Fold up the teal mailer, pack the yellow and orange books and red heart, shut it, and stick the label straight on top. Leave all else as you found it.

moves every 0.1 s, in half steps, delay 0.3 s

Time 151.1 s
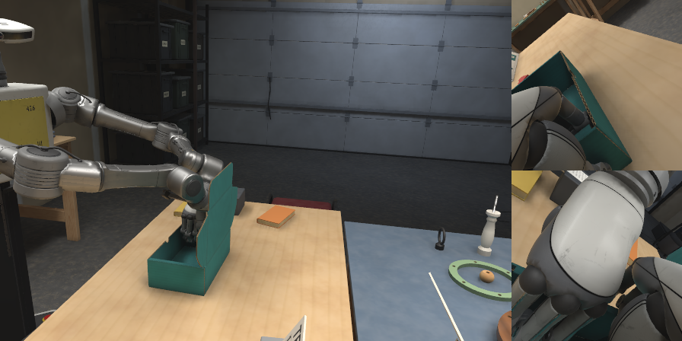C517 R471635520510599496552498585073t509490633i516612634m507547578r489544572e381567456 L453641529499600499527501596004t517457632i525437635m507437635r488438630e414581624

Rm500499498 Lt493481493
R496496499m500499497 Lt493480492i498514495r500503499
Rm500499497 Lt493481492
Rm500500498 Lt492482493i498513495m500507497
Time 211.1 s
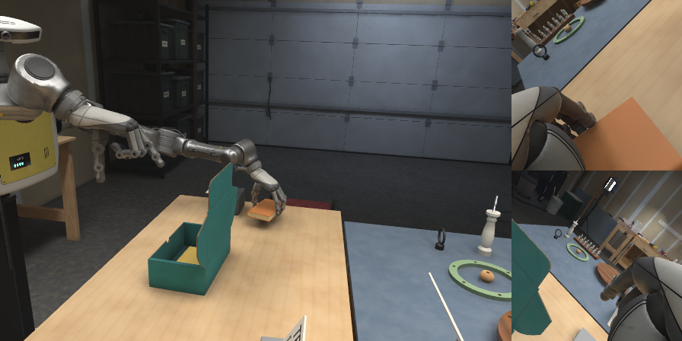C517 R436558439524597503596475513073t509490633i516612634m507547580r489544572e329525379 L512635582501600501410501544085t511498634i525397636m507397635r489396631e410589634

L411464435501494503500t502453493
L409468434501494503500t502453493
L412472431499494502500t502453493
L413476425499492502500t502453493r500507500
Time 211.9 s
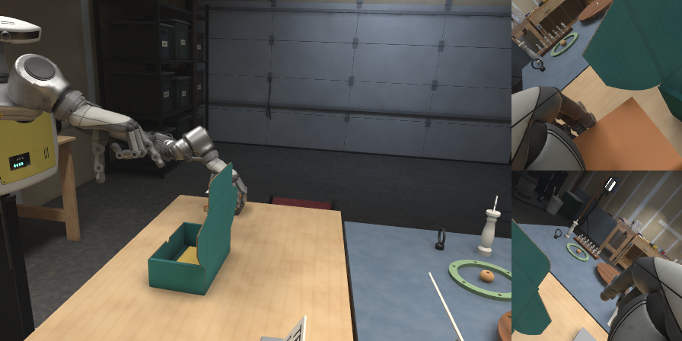C517 R436558438524597503596475513073t509490633i516612634m507547580r489544572e329525379 L475620554501600500406501534085t511498634i525397636m507397635r489396632e406595636

L461492391500494500500t502453493e538512398
L469494389502494501500t502453493e535510391
L479496389502494501500t502453493e531504386
L486496389500494500500t502453493e525500388
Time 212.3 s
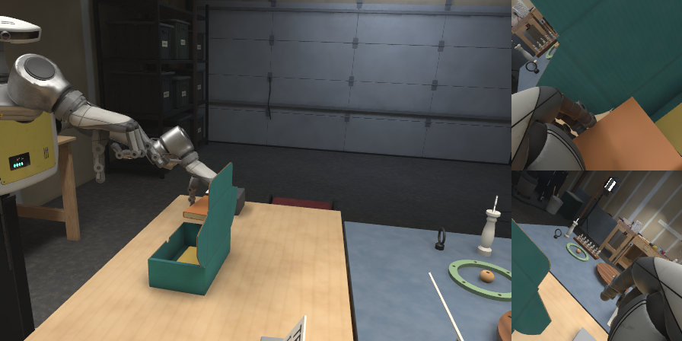C517 R436558438524597503596475513073t509490633i516612634m507547580r489544572e329525379 L462618535500600500404500528085t511498634i525397636m507397635r489396631e411599622

L494498389498494499500t502453493e520494389
L501502396498494499500t502453493e513490396
L501520436t502453493
L499542480t502453493
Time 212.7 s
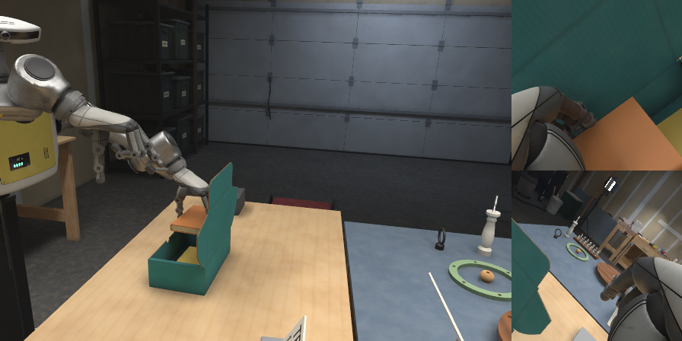C517 R436558438524597503596475513073t509490633i516612634m507547580r489544572e329525379 L458618511500600501403500524085t511498634i526397636m507397635r489396631e418600598

L499554504t502453493
L500556507t502453493
L498554503t502453493
L497552501t502453493
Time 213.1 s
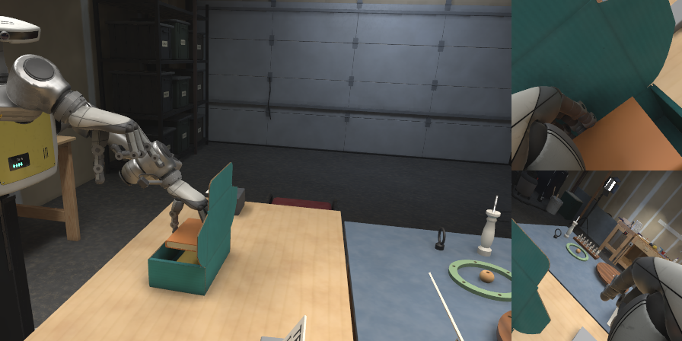C517 R436558438524597504596475513073t509490633i516612634m507547580r489544572e329525379 L458622496500600501402500521085t511498634i526397636m507397635r489396631e418601584

L499538502t502453493
L498528503t502453493e495506504
L498518503t502453493
L499516504t502453493
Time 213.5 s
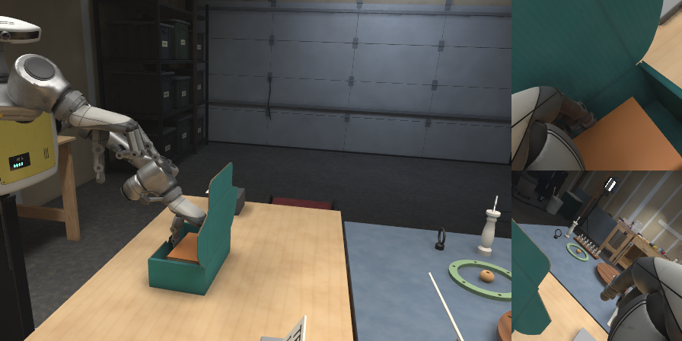C517 R436558438524597503596475513073t509490633i516612634m507547580r489544572e329525379 L458634496500600500402500521085t511498634i526397636m507397635r489396631e415606586

Lt502453493
Lt502453493
Lt502453494m499513500
Lt502453494
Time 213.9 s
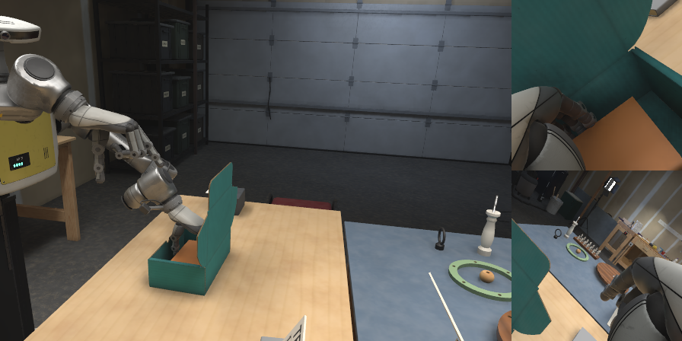C517 R436558438524597503596475513073t509490633i516612634m507547580r489544572e329525379 L458640496500600500402500521085t511498634i526397636m507397635r489396631e414608587

Lt502453493
Lt502452493
Lt502452493
L499498504t502453493
Lt502453493
Lt502453493
Lt502453493
Lt502453493
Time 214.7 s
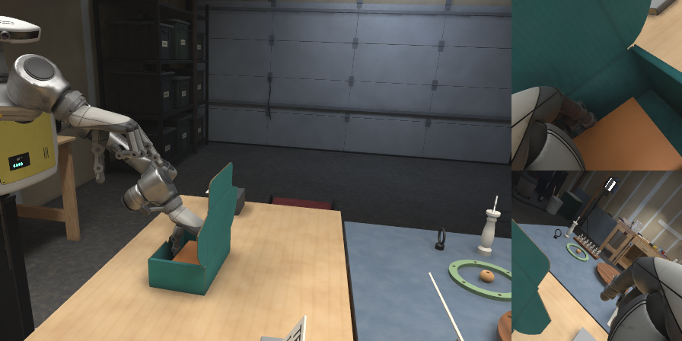C517 R436558438524597503596475513073t509490633i516612634m507547580r489544572e329525379 L458640496500600500402500521085t511498634i526398636m507397636r489396631e413608587

Lt502453493
Lt502453493
Lt502453493
Lt502453493
Lt502453493
Lt502453493
Lt502453493i498526500
Lt502453493
Lt502453493
Lt502453493
Lt501453493
Lt501453493
Lt501453493
Lt501453493
Lt501453493
Lt501453493
Lt501453493
Lt501453493
Lt501453493
Lt501453493
Lt501453493
Lt501453493
Lt501453493
Lt501453493
Lt501453493
Lt501453493
Lt501453493
Lt501453493
Lt501453493
Lt501453493
Lt501453493
Lt501453493
Lt501453493
Lt501453493
Lt501453493r501508500
Lt501453493
Lt501453493
Lt501453493
Lt501453493r500509501
Lt501453493
Lt501453493
Lt501453493r500508501
Lt501453493
Lt501453493
Rm500500501 Lt501453493
Ri503500500m499501514r500498506 Lt501453493
Ri506500500m498513536r499503530 Lt501453493
Ri507500500m499546550r498526553 Lt501453493
Ri506501500m500561539r496565551 Lt501453493
Rm501551518r499561530 Lt501453493
Rr502544506 Lt501453493
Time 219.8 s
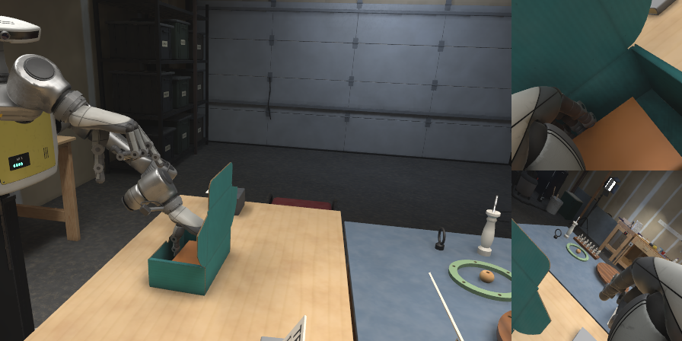C517 R436558438524597503596475513073t509490633i519612634m506548596r490541581e329525379 L458640496500600500402500521085t511498634i525397636m507397636r489396631e413608587

Rm501509500r502517498 Lt500453493
Lt500453493
Lt500453493
Rt500501501i500499501r500499500 Lt500456495i498525501
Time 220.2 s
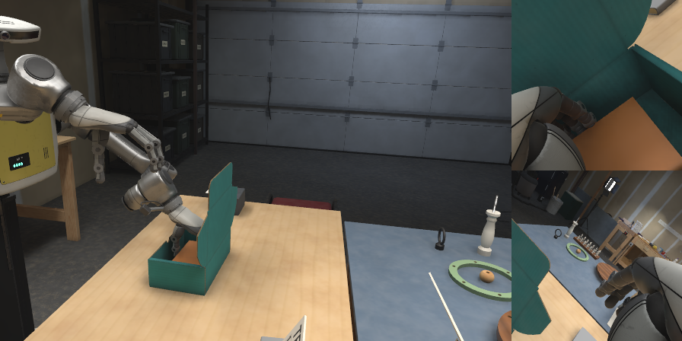C517 R436558438524597503596475513104t509490633i525613634m506609635r487606633e329525379 L458640496500600500402500521085t511498634i525397636m507397636r489396631e413608587

R502510497500498500500t501507501i500493501m500496500r500496500 Lt499478500i499512501m500506500r500504500
R510528488499496502500t502510501i500489501m500493500r500492500 Lt500501500i501500500m500500501r500499500
R520550477498492503500t502510500i500488500m500490500r500490500 L499500502i500499500m500499500
R526568467498490506500t501507500i500489500m500489500r500489500 Lm500499500r500499500
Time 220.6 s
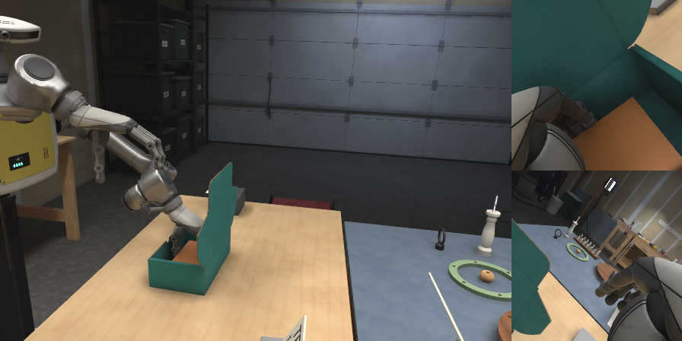C517 R436558438525597504596475514104t509490633i525612635m507612635r488612631e329525379 L458640496500600500402500521085t511498634i525397636m507397636r489396631e413608587

R529578462497488508500i500496500m500489500r500495500 Lt500499500i500499500m500499499r500499500
R533584460496488507500t500502498i500496500m500495500r500495500 Lt500500501i500499500m500498500r500498500
R533584460497488505500m500496500r500496500 L499482502t499504500i500495500m500495500r500495500
R533584460497488505500t501505500 L499458502t499509498i500494499m500493500r500492500
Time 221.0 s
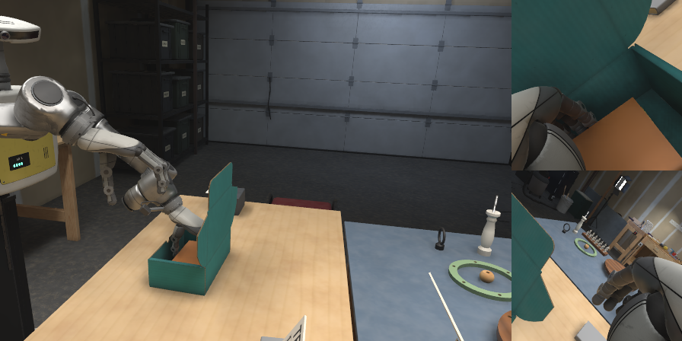C517 R441570432520598504596479520080t511502635i525597635m507600635r488600631e330529378 L458640496500600500402500521090t510501634i525395636m507395636r489395631e413608587

R531584460498488506500t500512500i499494500m500495499 L499432502t499508499i500495499
R531584460497488508500t500502500i500499500m500499500e541530507 L498412503
R533584460496488507500i500501500e544530509 L496418528500506500500i500496499
R533582460497486505500t499496500e547534512 L492440567499516497500
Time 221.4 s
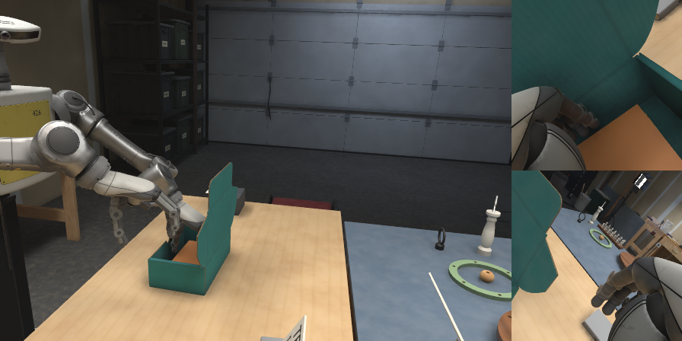C517 R449589423515599504594485529073t511506634i525595635m507595635r488595631e335536378 L458635496500600500402500521101t509507633i525391636m507389636r489388631e414607587

R532584461497488505500m500501500e546536513 L490460596499522497500
R532582461497488505500e551542517 L492464604498526499500e493480614
R533582460496488507500 L496464602498526499500e487474616
R532582459496488507500 L498464602498526499500
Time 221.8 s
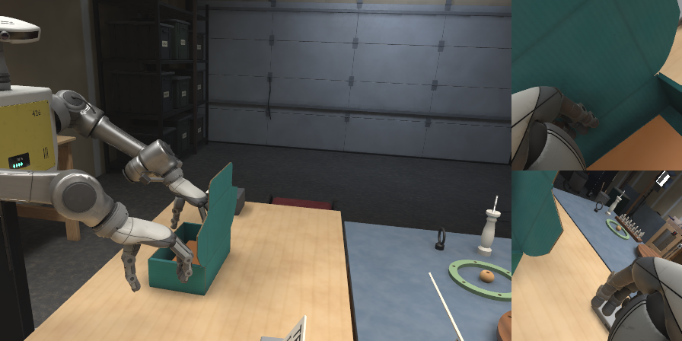C517 R456608414509600504592490539071t511507634i525594635m507594635r488595631e343542380 L457620505502600499404502528104t509510633i525388635m507388635r489387631e418602592

R532584459494488506500 L500466603498526499500
R532580461495488504500 L501464601498526499500
R529568466497490505500 L500464603499526497500
R522554474497492505500 L502464604498526496500
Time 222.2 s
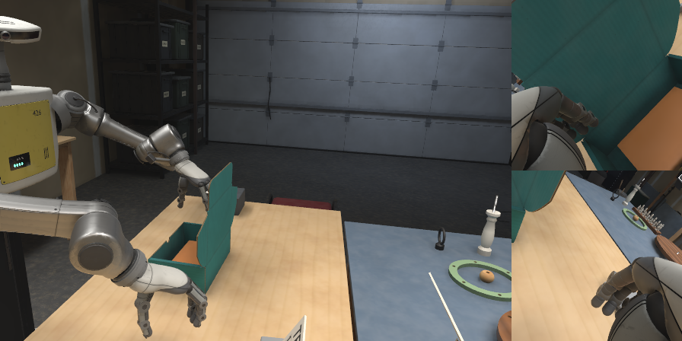C517 R463626405504600502588496547071t511507634i525595635m507595635r488595631e354552384 L457613526504600498411504546104t509510633i525388635m507388635r489387631e415597617

R513532484 L501464601497524498500
R503512495497498501500 L501464598498524499500
L499468585498522499500
R497496501498500499500 L500474569498518499500
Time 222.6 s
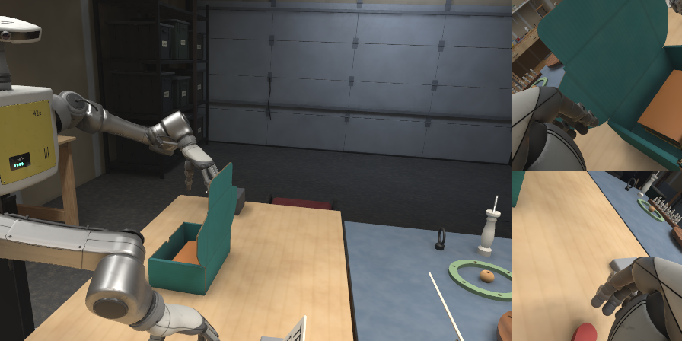C517 R469640398500600501584500554071t511507634i525595635m507595635r488595631e364564391 L458606547506600496422507562104t509510633i525388635m507388635r489387631e406589640

L502484544498510499500
L501492520
hold
hold
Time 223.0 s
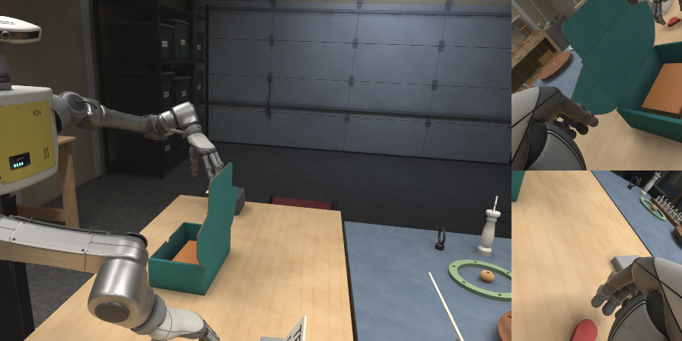C517 R469641397500600500584500554071t511507634i525595635m507595635r488595631e366565392 L458600563506600494432509572104t509510633i525388635m507388635r489387631e395578657

hold
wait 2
R498498503 L497500501
hold
hold
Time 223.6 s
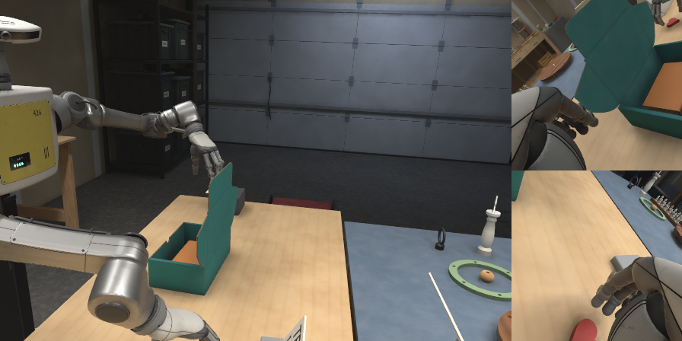C517 R469641397500600500584500554071t511507634i525595635m507595635r488595631e366565392 L458599565506600494432509573104t509510633i525388635m507388635r489387631e393576659

R497498501t500501500
R497506501t501504500i500496500m500496500r500496500
R496516499t501508500i500493500m500493500r500492500
R497522498t502510500i500490500m500490500r500490500
R498520499t502511500i500489500m500489500r500489500
